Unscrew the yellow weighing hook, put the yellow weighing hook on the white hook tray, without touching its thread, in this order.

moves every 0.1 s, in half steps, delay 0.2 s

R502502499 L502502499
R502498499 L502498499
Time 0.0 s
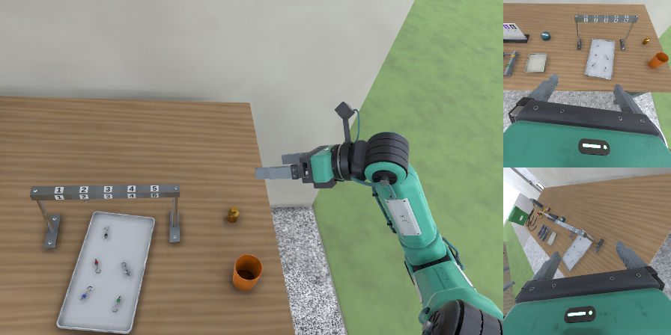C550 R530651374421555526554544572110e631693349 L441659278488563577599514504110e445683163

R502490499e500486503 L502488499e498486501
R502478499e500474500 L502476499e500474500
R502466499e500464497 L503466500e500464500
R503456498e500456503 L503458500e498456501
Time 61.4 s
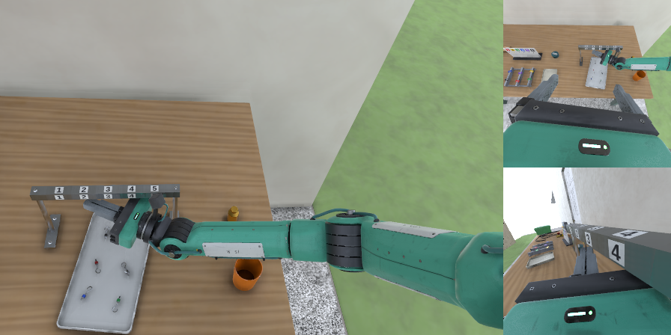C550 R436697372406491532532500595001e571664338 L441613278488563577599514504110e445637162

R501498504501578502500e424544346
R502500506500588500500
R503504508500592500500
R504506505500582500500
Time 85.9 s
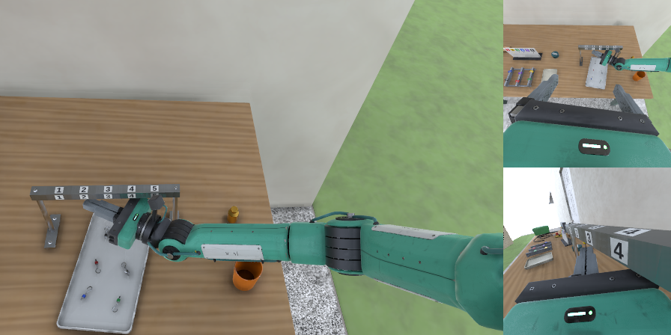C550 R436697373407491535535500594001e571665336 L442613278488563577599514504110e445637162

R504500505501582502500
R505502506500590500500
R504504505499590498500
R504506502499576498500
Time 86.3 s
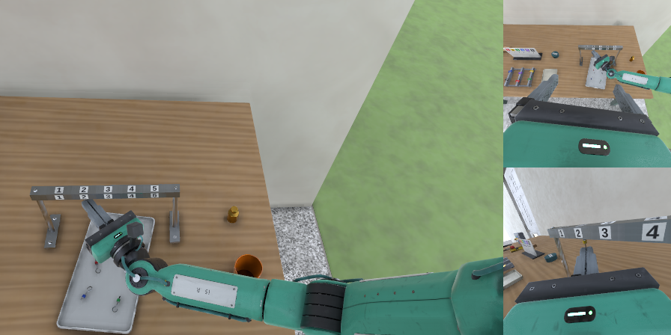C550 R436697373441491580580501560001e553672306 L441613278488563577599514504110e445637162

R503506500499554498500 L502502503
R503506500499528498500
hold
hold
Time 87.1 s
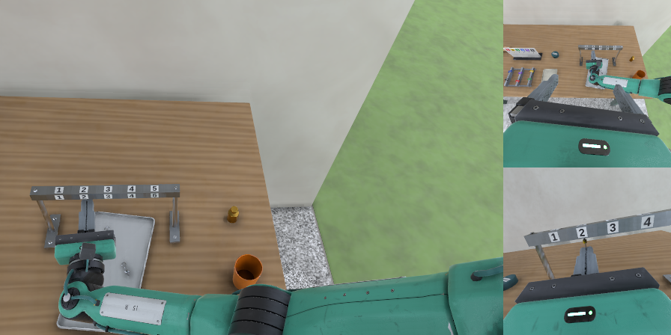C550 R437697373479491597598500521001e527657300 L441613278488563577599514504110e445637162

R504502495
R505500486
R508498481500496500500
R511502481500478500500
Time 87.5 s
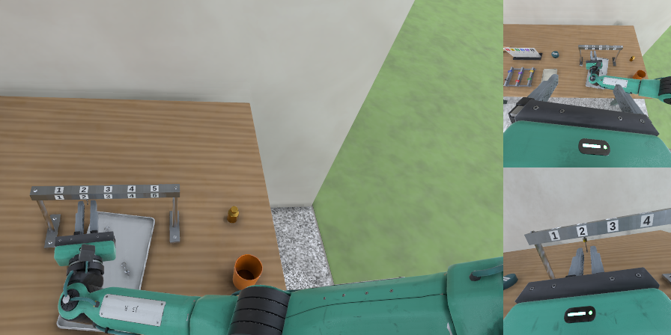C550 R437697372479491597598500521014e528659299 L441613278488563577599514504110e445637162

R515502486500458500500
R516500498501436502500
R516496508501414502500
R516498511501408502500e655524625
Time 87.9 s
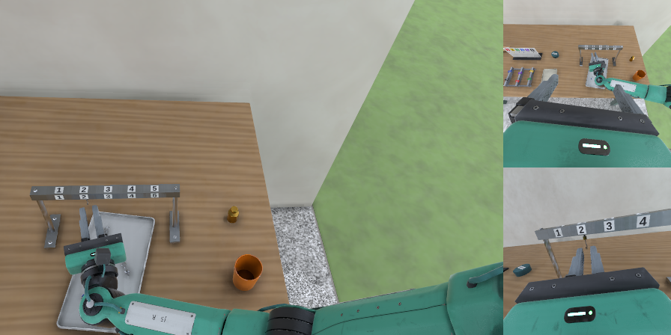C550 R439697370446491584584501554014e550672299 L441613278488563577599514504110e445637162

R510500510503412500500e618480662
R505502509502422499500e575438682
R504506512500438497500e535422660
R503508513499458498500
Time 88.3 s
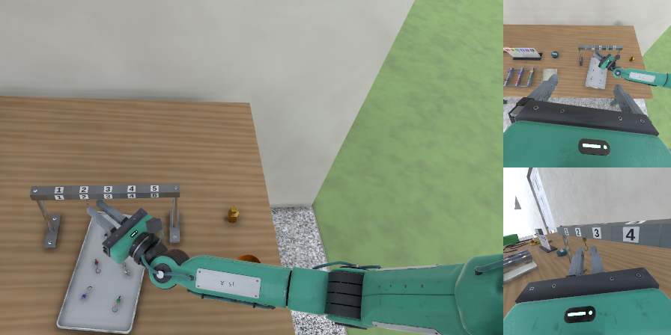C550 R441696371408490539539500592014e575670329 L441613278488563577599514504110e445637162

R497504510499478498500
R492500506
R488500504
R487500503
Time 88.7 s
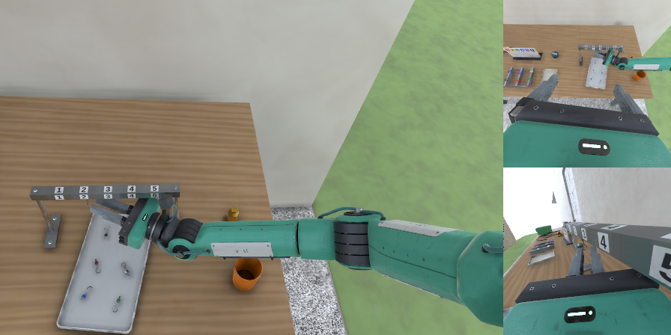C550 R440697373404491526526500597014e575661344 L441613278488563577599514504110e445637162

R486500501
R486500498
R490500497
R493500498
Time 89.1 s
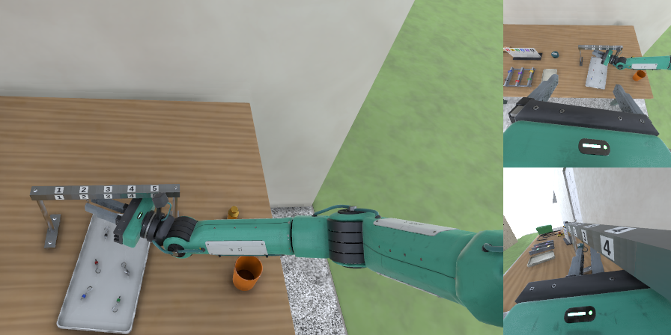C550 R437697373404491526526500597014e571661343 L441613278488563577599514504110e445637162

L503500500
hold
R503502500
hold
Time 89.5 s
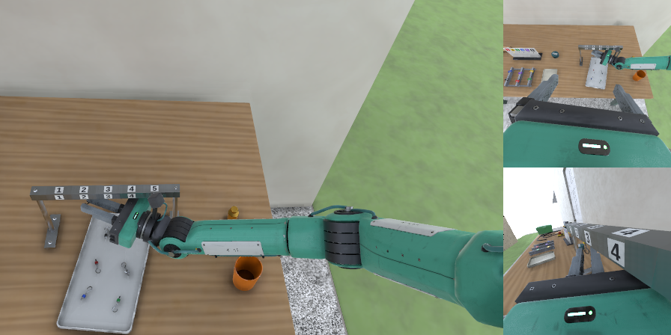C550 R436697372404491526526500597014e570661343 L441613278488563577599514504110e445637162

R502500499500500500486
hold
hold
hold
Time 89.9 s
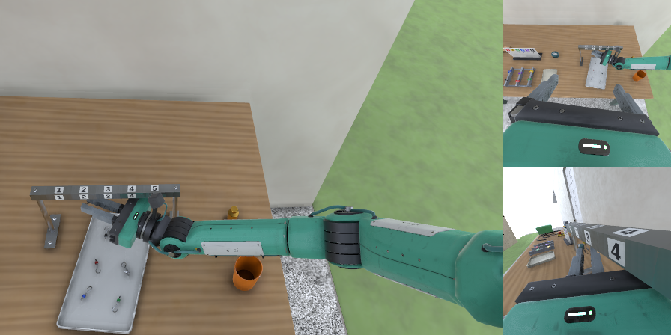C550 R436697372404492526526500597001e570661343 L441613278488563577599514504110e445637162

R501502502501502502500
R501502502501514502500
R500500500500530500500
R501498502500548500500
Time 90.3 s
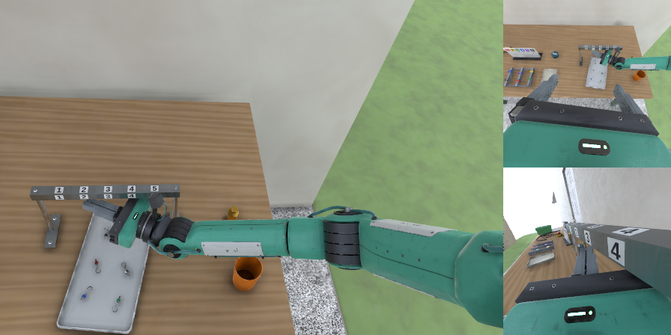C550 R435697373405491530530500595001e570662341 L441613278488563577599514504110e445637162

R502500503500562500500
R504502505500568500500
R505504504500568500500
R506506501500556500500
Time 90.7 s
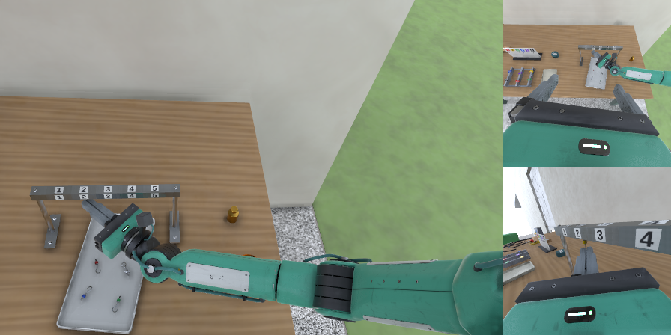C550 R436697373424491565565500576001e562673314 L441613278488563577599514504110e445637162

R504504499500538500500
R504502499500520500500
hold
hold
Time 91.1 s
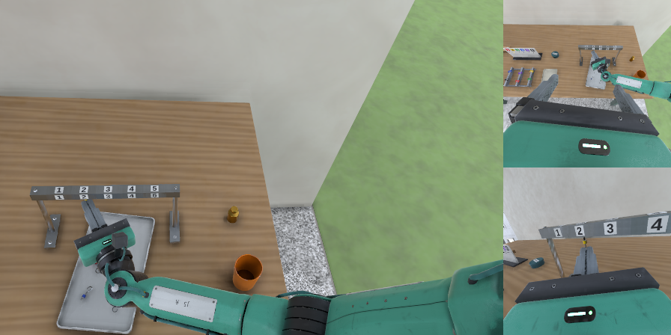C550 R436698373446491584584500554001e550671303 L441613278488563577599514504110e445637163

hold
hold
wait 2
Re504496522
R501500502e508494539
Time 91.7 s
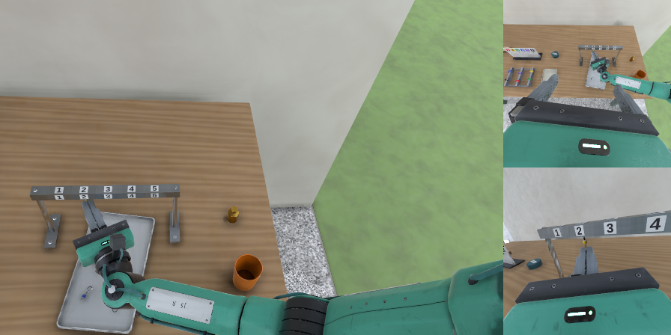C550 R436698373447491584585500553001e550671303 L441613278488563577599514504110e445637162

Re506492544
Re505492539
Re503488540
R502506499
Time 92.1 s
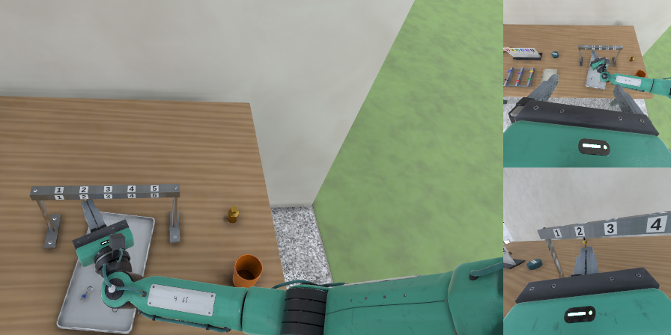C550 R436698373447491584585500553001e551670311 L441613278488563577599514504110e445637162

R503516498497500500500
R508526484492500496500
R513532467485502491500e517514482
R518530458479504489500e527520476
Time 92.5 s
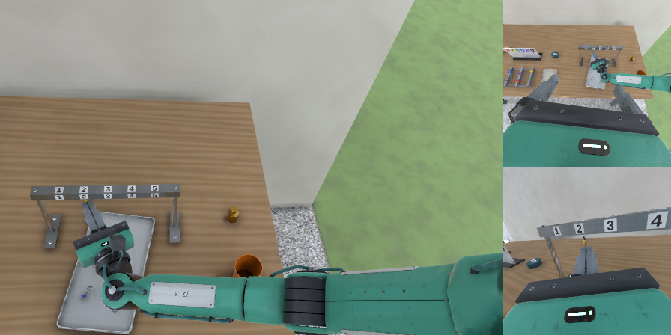C550 R436700373447492584585500553001e551669313 L441613278488563577599514504110e445637162

R524520459473506485500e532522470
R529514462471508482500e532522463
R531512471469508483500
R530512480469510483500
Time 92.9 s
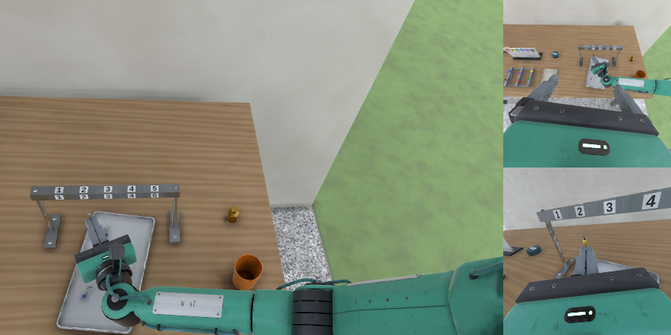C550 R441705363451515586587500550001e558674307 L441613278488563577599514504110e445637162

R530512487471510485500
R529512488469510486500
R531516491469508486500
R527516492469508486500
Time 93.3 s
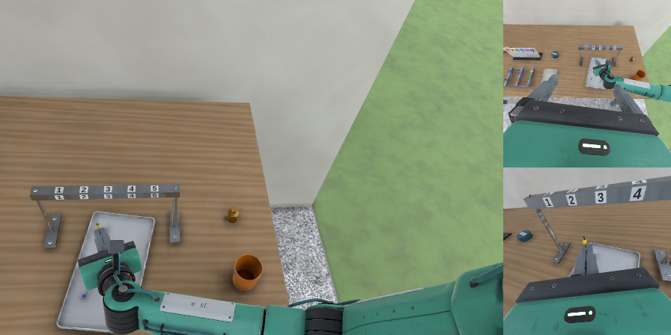C550 R447707360459537583590500544001e561676300 L441613278488563577599514504110e445637162

R526520495469508486500
R525522496469508486500
R522524496467508487500
R518526497467506487500
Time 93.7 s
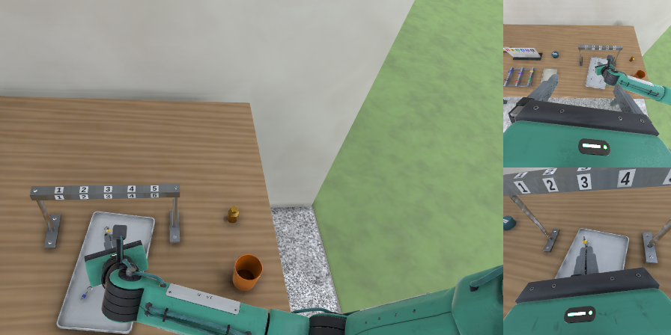C550 R452711359468559574592500539001e560677297 L441613278488563577599514504110e445637162

R516528498467504487500
R513530497467504487500
R509530498469504489500
R507524499475502491500
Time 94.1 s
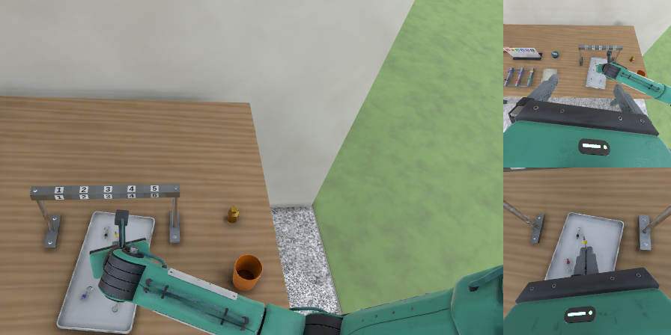C550 R455717358478578558593500536001e556675298 L441613278488563577599514504110e445637162

R504520499482500493500
R503512500489500496500
hold
hold
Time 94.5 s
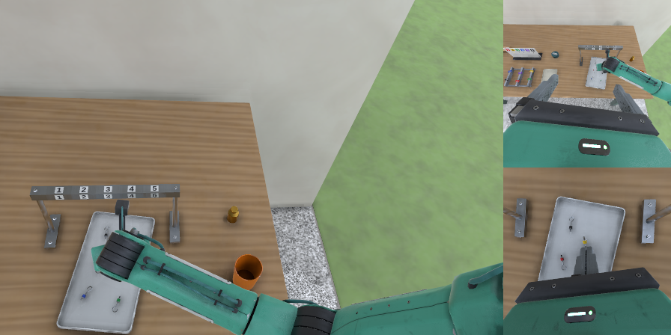C550 R456722357484588544594500535001e552673300 L441613278488563577599514504110e445637162

hold
R503504500
R503510500
R503512500
R503510500
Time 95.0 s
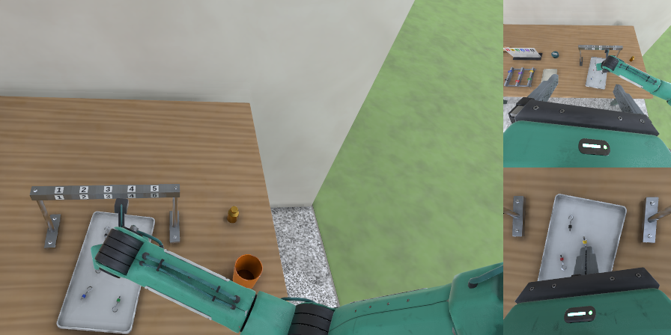C550 R456723357484588544594500535001e552673300 L441613278488563577599514504110e445637162

R503510500
R503508500
R503506500
R503506500
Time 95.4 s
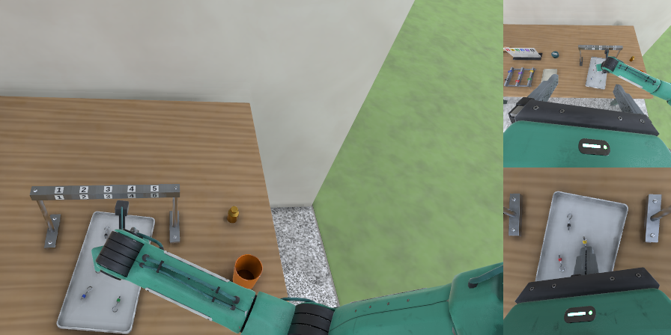C550 R456724357484588544594500535001e552673300 L441613278488563577599514504110e445637162

hold
R503500500
hold
hold
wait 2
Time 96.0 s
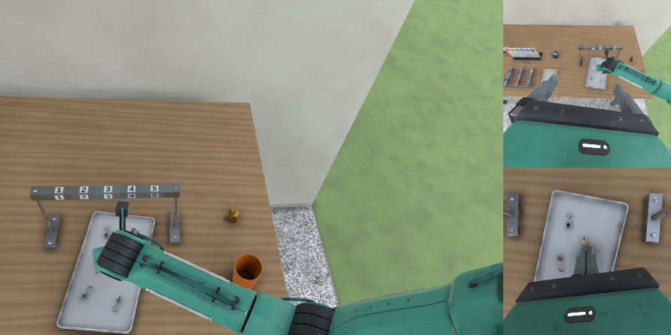C550 R456724357484588544594500535001e552673300 L441613278488563577599514504110e445637162

hold
R500500500
R500498500
hold
R503498500
R503500500
hold
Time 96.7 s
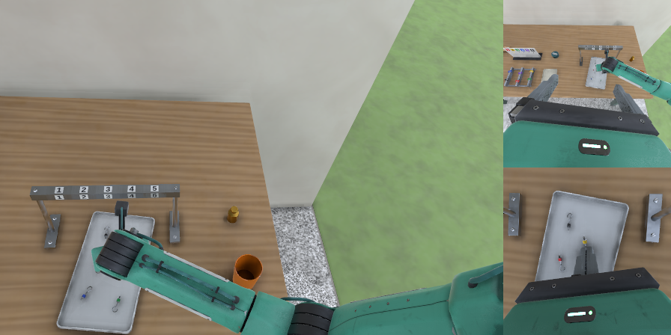C550 R456724357484588544594500535001e552673300 L441613278488563577599514504110e445637162

R503502500498500501521
hold
hold
hold
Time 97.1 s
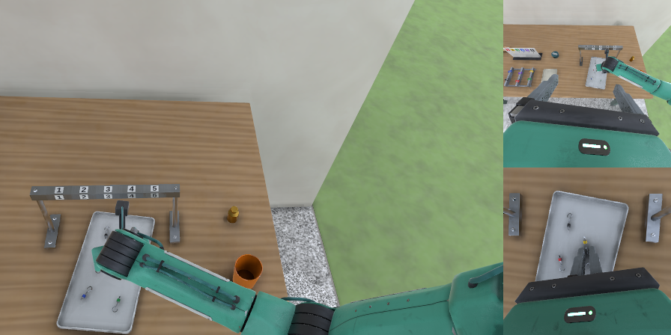C550 R456724357484589544594500535022e552673300 L441613278488563577599514504110e445637162

R502498499501500502500
R503484498504500502500
R504468492507500502500
R505452484511500504500
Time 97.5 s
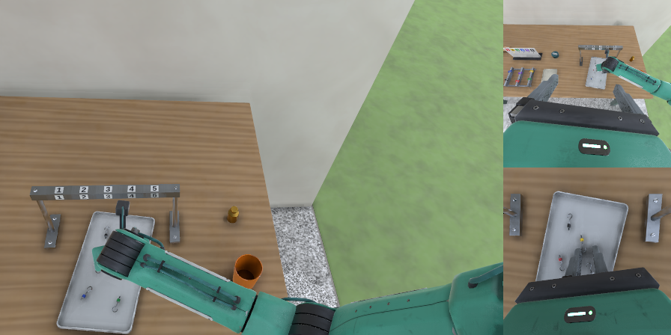C550 R456721357483588545594500535022e553673300 L441613278488563577599514504110e445637162

R509440473515500506500
R515434461521500507500
R518434451523500507500
R517442447522500508500e531514458
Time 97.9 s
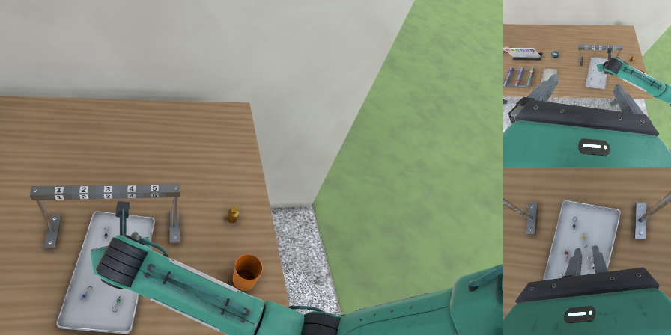C550 R459708350479580556594500535022e558676295 L441613278488563577599514504110e445637162

R518452448521500507500
R517462454521500507500
R513470462516500505500
R508484478510500503500
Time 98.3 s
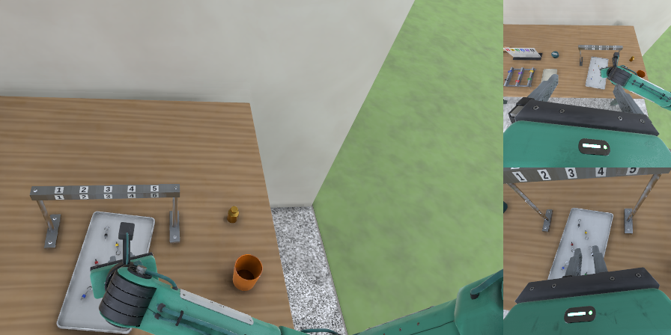C550 R462699341475571566594500535022e565679288 L441613278488563577599514504110e445637162

R504496492
hold
hold
hold
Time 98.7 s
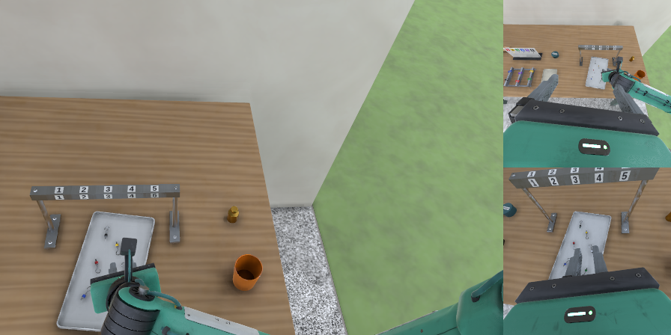C550 R462697338475568569594500535022e566679286 L441613278488563577599514504110e445637162

hold
hold
hold
hold
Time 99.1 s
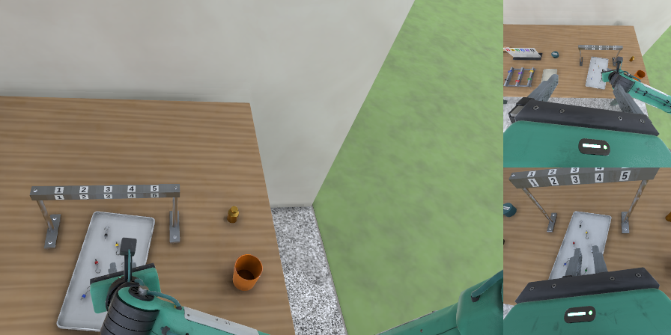C550 R462697338475568569594500535022e566679286 L441613278488563577599514504110e445637162

hold
hold
hold
hold
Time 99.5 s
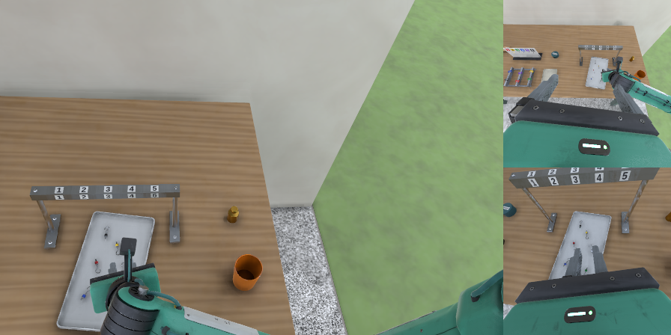C550 R462697338475568569594500535022e566679286 L441613278488563577599514504110e445637162

done
